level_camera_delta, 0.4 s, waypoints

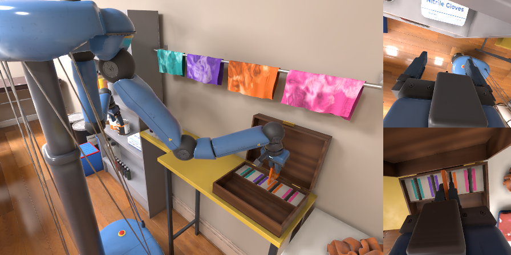R 354 555 748, 30 91 29, 69 1 -73, 12. L -509 640 1390, 17 97 19, 75 0 -66, 94. Base. Camera 693, 0 44 90, 100 -1 0

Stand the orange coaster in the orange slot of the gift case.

R510512494500500500488 L500500500 B500500500
